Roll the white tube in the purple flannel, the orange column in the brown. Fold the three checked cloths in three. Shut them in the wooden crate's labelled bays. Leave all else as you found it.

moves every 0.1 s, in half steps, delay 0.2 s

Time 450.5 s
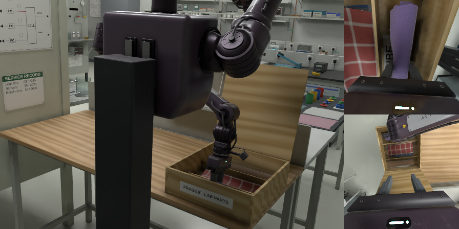C517 R575553603498600498418499558052e576475527 L548665560490599486443483420041e502553599

L502508504
L502508504
L502508504
L500508504
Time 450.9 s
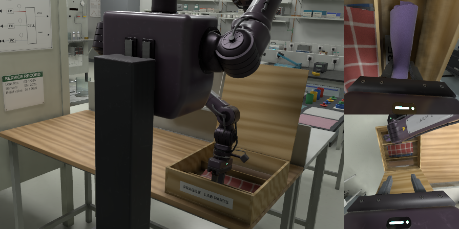C517 R575553603498600498418499558052e576475527 L549668561490599486443483420041e502555598

L500508504
L500506502
L500502500
L500502502
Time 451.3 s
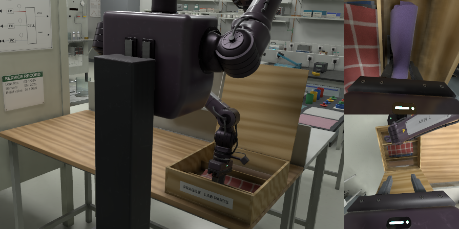C517 R575553603498600498418499558052e576475527 L549670562490599486443483420041e503556597

hold
R498500498
hold
hold
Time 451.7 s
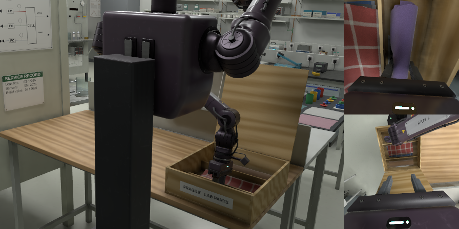C517 R575553603498600498418499558052e576475527 L550671562490598486443483420041e503557596

L498500500502500500508
hold
L498502500500500500510
hold
L498502498500500500506
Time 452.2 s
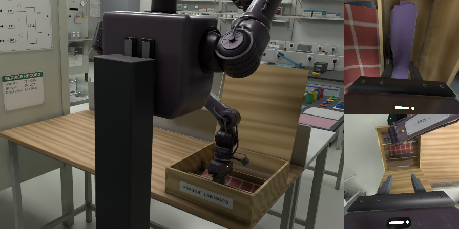C517 R575553603498600498418499558052e576475527 L550671562490598486443483420041e503557596

L498500500
hold
L498498500
L496498500500500498504
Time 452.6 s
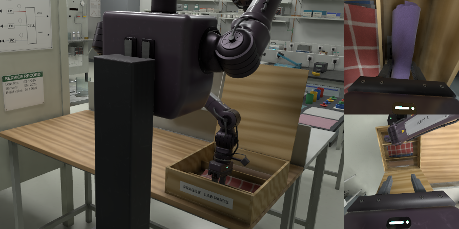C517 R575553603498600498418499558052e576475527 L549671562489598486443482420050e503557596

L496498498
hold
hold
hold
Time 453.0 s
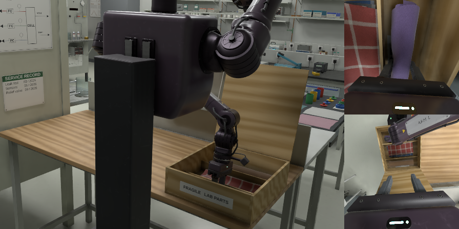C517 R575553603498600498418499558052e576475527 L549671562490599486443483420050e503557597

L498496500
L498494500
L498488500
L498484500
